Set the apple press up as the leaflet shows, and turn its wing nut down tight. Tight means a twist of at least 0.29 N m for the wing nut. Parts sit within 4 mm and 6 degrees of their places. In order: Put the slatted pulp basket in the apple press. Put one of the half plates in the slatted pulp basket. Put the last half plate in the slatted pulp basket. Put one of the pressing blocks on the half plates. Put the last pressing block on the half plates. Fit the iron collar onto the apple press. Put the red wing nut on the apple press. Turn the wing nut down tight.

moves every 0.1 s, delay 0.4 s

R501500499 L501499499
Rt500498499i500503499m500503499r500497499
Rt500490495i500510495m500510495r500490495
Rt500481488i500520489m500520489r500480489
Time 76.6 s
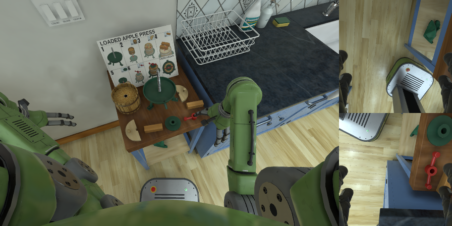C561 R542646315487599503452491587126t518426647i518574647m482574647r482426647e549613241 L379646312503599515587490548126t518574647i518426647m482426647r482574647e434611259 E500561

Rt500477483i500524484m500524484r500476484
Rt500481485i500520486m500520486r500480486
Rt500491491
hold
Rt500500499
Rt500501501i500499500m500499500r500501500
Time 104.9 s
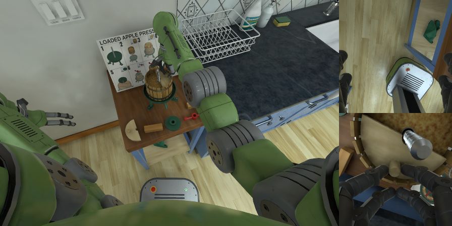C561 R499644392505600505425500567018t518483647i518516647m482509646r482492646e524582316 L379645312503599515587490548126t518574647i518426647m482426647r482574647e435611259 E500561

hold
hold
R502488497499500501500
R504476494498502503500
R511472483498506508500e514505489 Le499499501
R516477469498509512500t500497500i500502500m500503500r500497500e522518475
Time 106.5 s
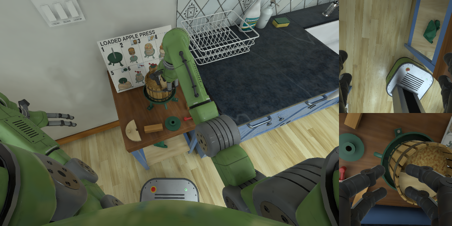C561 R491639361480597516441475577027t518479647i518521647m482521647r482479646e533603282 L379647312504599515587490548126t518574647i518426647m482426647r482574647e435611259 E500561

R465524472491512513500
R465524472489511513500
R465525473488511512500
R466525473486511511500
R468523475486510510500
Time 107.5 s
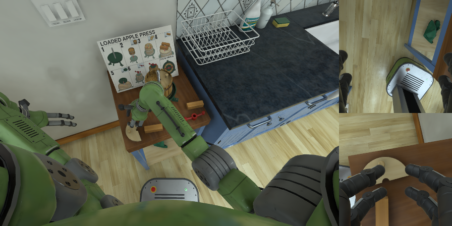C561 R451665330450587502487490599027t518479647i518521647m482521647r482479646e531614269 L379647312503599515587490548126t518574647i518426647m482426647r482574647e435611259 E500561

hold
hold
hold
hold
R501499500
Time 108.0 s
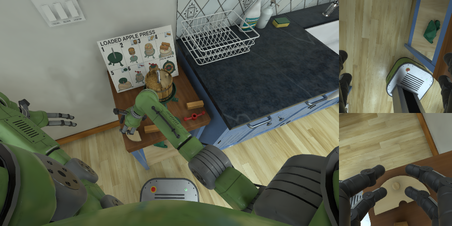C561 R445669326446584496492500600027t518479647i518521647m482521647r482479646e530615270 L379647312503599515587490548126t518574647i518426647m482426647r482574647e435611259 E500561

R501500500
R501500500
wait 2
R499509499
R498519498
R498521498
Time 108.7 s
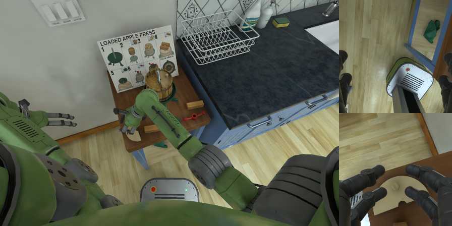C561 R445669326446584496492500600027t518479647i518521647m482521647r482479646e529615270 L379647312503599515587490548126t518574647i518426647m482426647r482574647e435611259 E500561

R498518499
R498516499
R498514499500500501500
R499508499
hold
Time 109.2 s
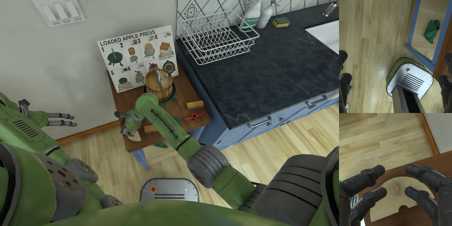C561 R444678326446584496492500600027t518479647i518521647m482521647r482479646e528617271 L379647312503599515587490548126t518574647i518426647m482426647r482574647e435611259 E500561

hold
Rt500503500i500497500m500496500r500502500
R501499499t500505500i500495500m500494500r500504500
Ri500495500
Rt500505500i500495500m500494500r500504500
Rt500505500i500495500m500494500r500504500
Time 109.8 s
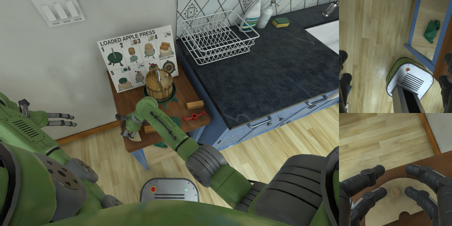C561 R443682326445584495492500600027t518479647i518521647m482521647r482479646e528618271 L379647312503599515587490548126t518574647i518426647m482426647r482574647e435611259 E500561

Rt500505500i500495500m500494500r500504500
Rt500505500i500495500m500499499r500504500
Rt500505500i500495500r500499500
Rt500505500i500495500
Rt500505500i500494500r500499500
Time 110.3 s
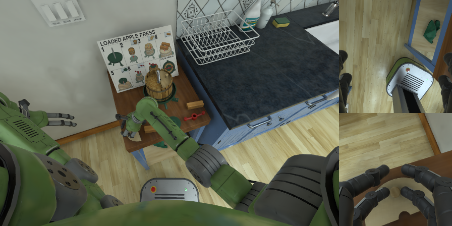C561 R443682326445584496492500600012t518487647i518514647m482514647r482484646e528618271 L379647312503599515587490548126t518574647i518426647m482426647r482574647e435611259 E500561

Rt500500499i500498499m500498499r500502499
Rt500506497i500490495m500488496r500513496
Rt500515491i500477486m500475488r500526488
Rt500523486i500467477m500464478r500536479
Rt500518490i500474484m500471484r500529485
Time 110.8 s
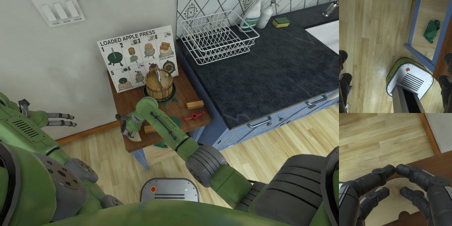C561 R443682326445584495492500600000t518493646i518507647m482514646r482484647e528618271 L379647312503599515587490548126t518574647i518426647m482426647r482574647e435611259 E500561

Rt500510494i500484491m500481491r500520491
Rt500502498i500494497m500490496r500510496
Rt500498500i500501500m500497499r500504499
R503497499500500504500t500498500
R505494499499500508500
R508493499499500511500t500504498i500494497m500489496r500511496
R509492500499500513500t500515492i500480488m500475487r500526488
R509492500499500515500t500523485i500468477m500463476r500537477
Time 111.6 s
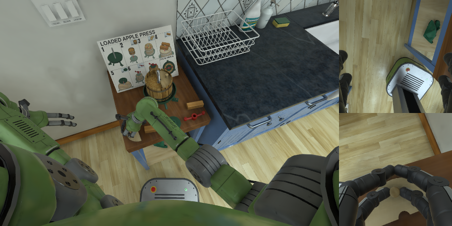C561 R443682326445583495492500600000t518492645i518506645m482513646r482485646e529619271 L379647312503599515587490548126t518574647i518426647m482426647r482574647e435611259 E500561

R509490501499500514500t500517490i500476484m500470482r500530483
R507484502499500508500t500509495i500486492m500479490r500521490
R505476504500500503500t500502499i500496498m500489496r500511496
R508469512t500496501i500504502m500496499r500503499
R513465520
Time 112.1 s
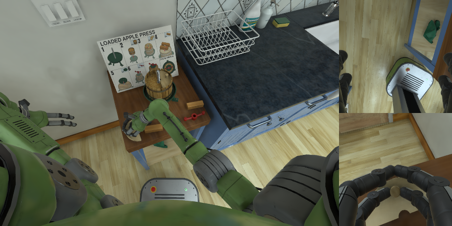C561 R447677326427568494492500600000t518495644i518504644m482512646r482487646e536623267 L379647312503599515587490548126t518574647i518426647m482426647r482574647e435611259 E500561

R515462525500501500500
R516461526t500509496i500487493m500482492r500519492
R516461526500501500500t500520490i500473483m500469482r500532483
R516462525t500523486i500469477m500463475r500538476
R516461525500501500500t500516491i500478486m500470483r500530484
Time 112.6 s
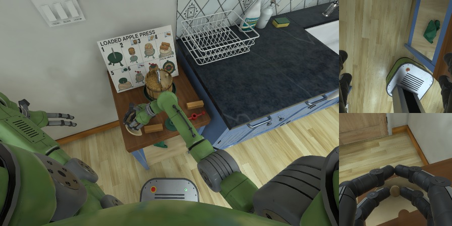C561 R452662333424564494492500600001t518491645i518507645m482513647r482485647e537618270 L379647312503599515587490548126t518574647i518426647m482426647r482574647e435611259 E500561

R516461525t500508495i500487493m500479490r500521490
R516463527500501499500t500501499i500496499m500489496r500511496
R516465530t500495501i500504502m500496499r500503499
R517473535500501500500i500504502e500483531
R517482539
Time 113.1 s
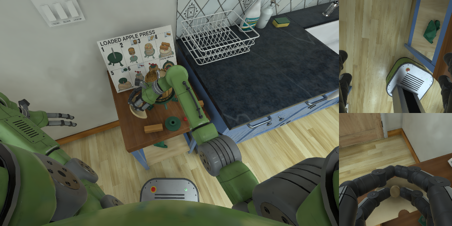C561 R460641348423564496495500600000t518494643i518504643m482512646r482486646e536608280 L379647312503599515587490548126t518574647i518426647m482426647r482574647e435611259 E500561

R515493540500502500500t500509496i500488494m500482492r500519492
R513502539t500520490i500473483m500469482r500532482
R510508531t500523487i500469478m500463476r500538477
R507508522t500515492i500478486m500470483r500530484
R504505510t500508496i500487493m500479490r500521490
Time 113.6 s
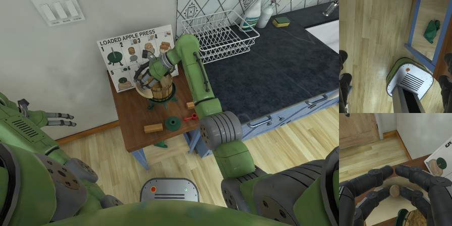C561 R468626367423564496496501600002t518490644i518508645m482513646r482485647e536598298 L379646312503599515587490548126t518574647i518426647m482426647r482574647e435611259 E500561

R502502501t500501499i500497498m500489495r500511495
R501500498501501500500t500495502i500505502m500497499r500503499
Rr500504499
Rt500497501
Rt500505498i500493497m500488495r500513495
